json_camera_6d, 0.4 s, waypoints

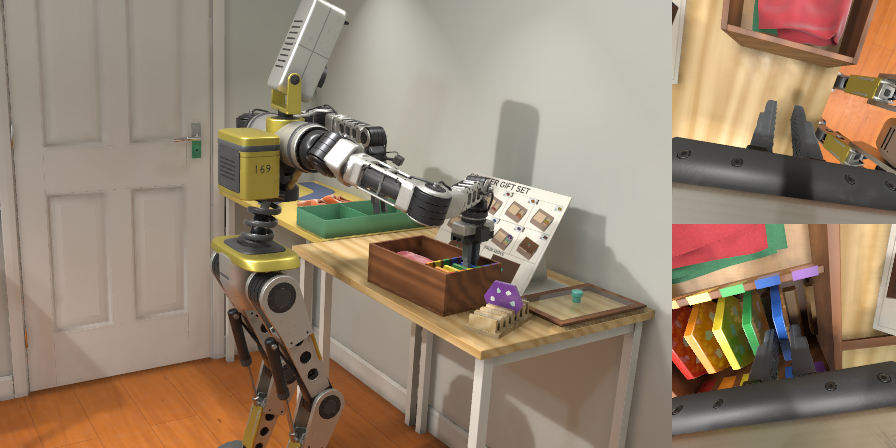R 351 110 2002, -4 97 25, 81 -12 57, 14. L 129 -44 2215, 10 99 3, -82 10 -57, 18. Base. Camera 686, 4 -97 -25
{"right": {"position": [0.351, 0.110, 2.002], "rotation": [-0.580, -0.225, 0.783, 0.814, -0.118, 0.569], "gripper": 0.014}, "left": {"position": [0.129, -0.044, 2.215], "rotation": [0.565, -0.032, -0.824, -0.818, 0.103, -0.565], "gripper": 0.018}, "base": [0.000, 0.000, 0.000]}

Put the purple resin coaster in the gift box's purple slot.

{"right": {"position": [0.356, 0.076, 1.986], "rotation": [-0.587, -0.224, 0.778, 0.809, -0.118, 0.576], "gripper": 0.014}, "left": {"position": [0.129, -0.044, 2.215], "rotation": [0.565, -0.032, -0.824, -0.819, 0.103, -0.565], "gripper": 0.018}, "base": [0.000, 0.000, 0.000]}
